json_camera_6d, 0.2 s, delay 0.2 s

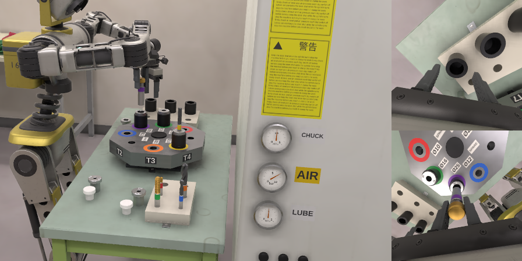R -206 -173 1863, -5 93 36, -65 24 -72, 29. L -197 -167 2198, -4 93 36, 60 31 -74, 68. Base. Camera 767, 5 -93 -36
{"right": {"position": [-0.206, -0.173, 1.863], "rotation": [0.763, 0.264, -0.590, -0.645, 0.244, -0.724], "gripper": 0.029}, "left": {"position": [-0.197, -0.167, 2.198], "rotation": [0.798, -0.183, 0.574, 0.600, 0.311, -0.736], "gripper": 0.068}, "base": [0.000, 0.000, 0.000]}

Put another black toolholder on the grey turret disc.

{"right": {"position": [-0.207, -0.162, 1.867], "rotation": [0.763, 0.265, -0.589, -0.644, 0.245, -0.724], "gripper": 0.000}, "left": {"position": [-0.199, -0.156, 2.201], "rotation": [0.798, -0.183, 0.574, 0.601, 0.311, -0.736], "gripper": 0.068}, "base": [0.000, 0.000, 0.000]}
